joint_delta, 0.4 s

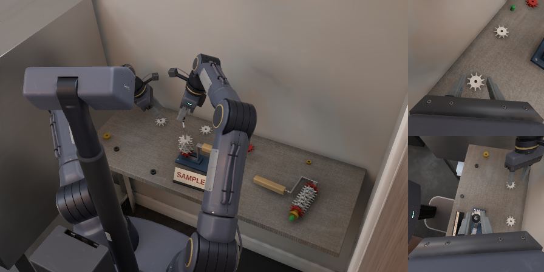R joints -27 54 10 57 0 74 108, 510 139 219, -15 40 -90, 95 30 -3, 20. L joints 37 58 35 57 -22 58 110, 649 332 57, 27 -42 -87, -84 -54 0, 50. Torso joints 511. Base. Camera -430 -478 1192, 63 36 -69, 46 -89 -4

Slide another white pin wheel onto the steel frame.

R513502519512484487504480 L500501500500500500500500 B500500500
